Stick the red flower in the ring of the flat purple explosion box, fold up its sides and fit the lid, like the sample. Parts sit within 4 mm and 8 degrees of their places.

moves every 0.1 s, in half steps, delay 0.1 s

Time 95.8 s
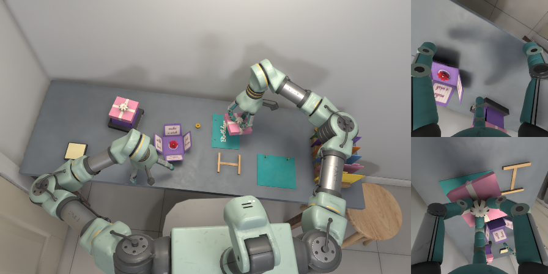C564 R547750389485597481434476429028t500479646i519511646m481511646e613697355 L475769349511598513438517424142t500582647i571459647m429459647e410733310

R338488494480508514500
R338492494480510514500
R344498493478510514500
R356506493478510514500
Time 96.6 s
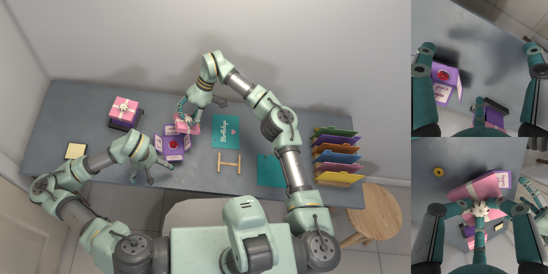C564 R507752388471588463433454442028t500479646i519511646m481511646e573701358 L475769349511598513438517424142t500582647i571459647m429459647e410733310

hold
Rt500506498m508494496
hold
hold
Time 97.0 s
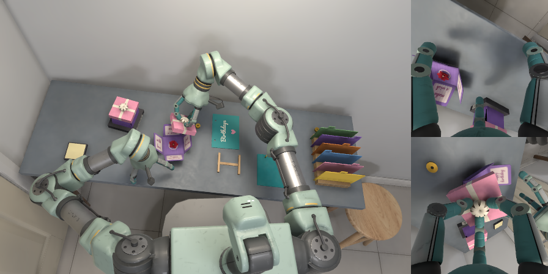C564 R506752388470587462433452443028t500478646i519511646m481511646e572702357 L475769349511598513438517424142t500582647i571459647m429459647e410733310

hold
R503498495
R505498495
R507498495
hold
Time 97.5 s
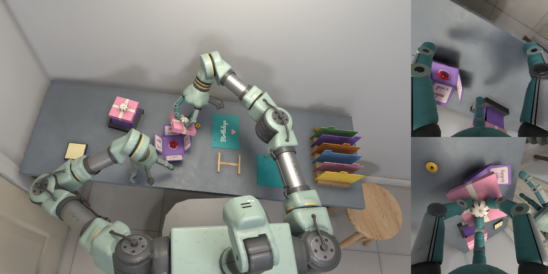C564 R506752388470587462433452443028t500478647i519511646m481511646e572702358 L475769349511598513438517424142t500582647i571459647m429459647e410733310

hold
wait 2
R504506499502500502500 L507502503502500500500t500491500i492505500m507504500
R506516499502498502500 L510508508t500488500i489506500m511506500
R506524501 L515512513504500497500t500488500
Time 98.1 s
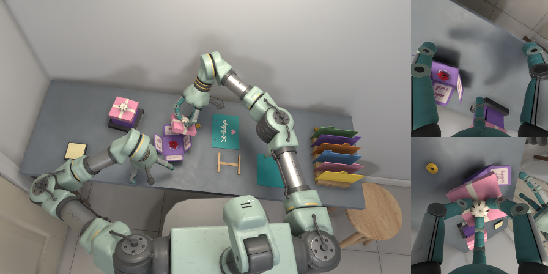C564 R507753388470588463433452443028t500478647i519511646m481511646e573703358 L475769350511598514438518424139t500577647i567461648m433462647e411733310

R506526499502498500500 L517514517504500497500t500491500i492505499m509505500
R499522492 L517514517506500497500t500494500i491505500m510505500
R493518485502500500500 L517514517t500495500i491506500m510506500
R488510480 L517514517506498497500t500495500i490506500m510505500
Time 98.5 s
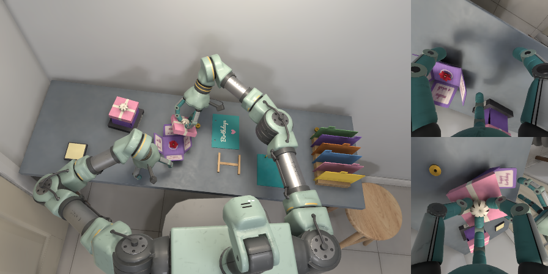C564 R507757388470588463434453442028t500478647i519511646m481511646e573705357 L478772353513598515438520424112t500565647i555468647m445468647e413736311

R488502478i493496497m509496496 L517510515t500494500i491506500m510506500
R490496481 L515504513504500497500t500493500i491505500m510506500
R493494483502500500500 L513496514504500497500t500492500i490506500m510506500
R495494485 L512490512504500497500t500492500i490506500m510506500
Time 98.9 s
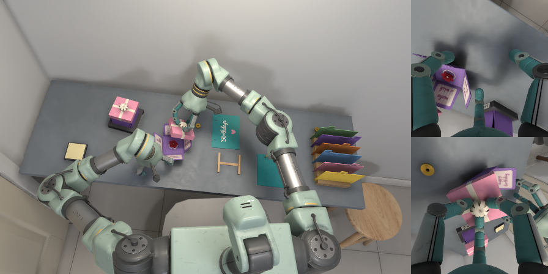C564 R504758385470588464434453442028t500478647i519511646m481511646e573706357 L480774356514597518439523424087t500557647i543475647m458476647e415738312

R495492485504500499500 L512488510504500497500t500491500i496502500m504503500
R493492485504500497500 L512488510506500497500t500491500i495502500m504502500
R493492485504500497500 L512490510507500497500t500490500
R493492485503500495500 L512492510507500495500t500499499i495503499m505502499
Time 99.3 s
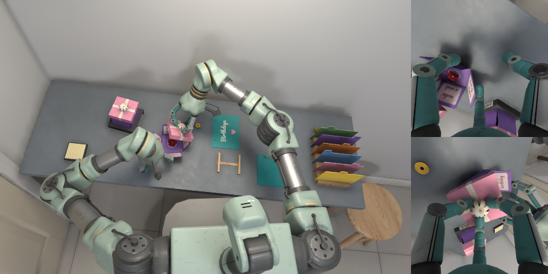C564 R503757384471589465433455441028t500478647i519511646m481511646e574706357 L482772358516597520439525425073t500547647i537478647m463479647e415738313

R493494485506500497500 L512496510507500495500t500496499i491505498m509505498
R493494485506500497500 L512498512507500493500t500499500i499501500m501501500
R493494485506500497500 L512498512507500495500t500494500i497502500m503502500
R493494485506500497500 L512498512509500494500t500497501i504498501m496498501
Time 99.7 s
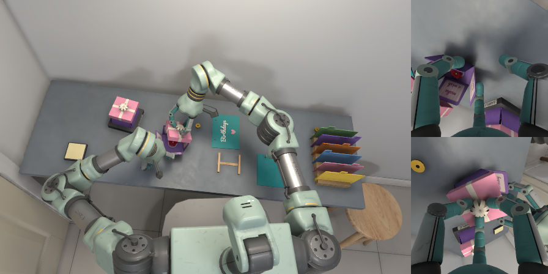C564 R502757382472590467432458440028t500478647i519511646m481511646e574706358 L483772360519595523440530426061t500543646i532482646m469482646e416740312

R493494485505500495500 L512498512509500494500t500498500
R491494485505500495500e489504496 L512498510511500492500
R491496485505500495500 L512498510511500492500
R491496483507500495500 L512498508511500492500m499499500
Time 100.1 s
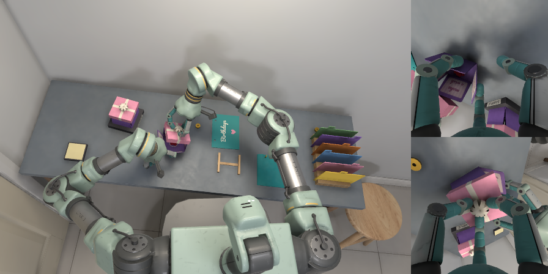C564 R501756380475592470431461439028t500478647i519511646m481511646e573706357 L485772362522593528441536427064t500540647i535481647m466481647e417742311

R491498483507498495500 L510498508511500492500
R493498483507500495500 L510500508511500492500
R493498485507500495500 L510498508511500492500
R493498485507500495500 L510498510509500492500i500499500
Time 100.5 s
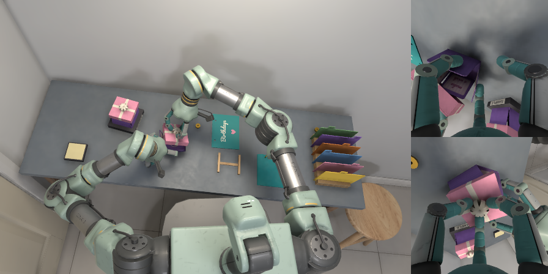C564 R499757378478594473430466437028t500478647i519511646m481511646e572706357 L487772364527591533443542430064t500541647i535481647m465480647e417745308

R491498485509500494500 L512498510507500495500
R491498483512500490500
R493500485518500486500m508495496 L507498503
R493502487523500481500
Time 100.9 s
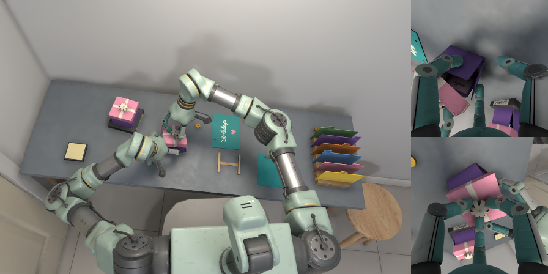C564 R497757376482596479429472436028t500478647i519511646m481511646e571704357 L488773365529589536444547431064t500541647i535480647m465480647e418747307

R496504489525500481500 Li500498500
R496506489525500481500
R496506491525500481500
R496508491521500482500
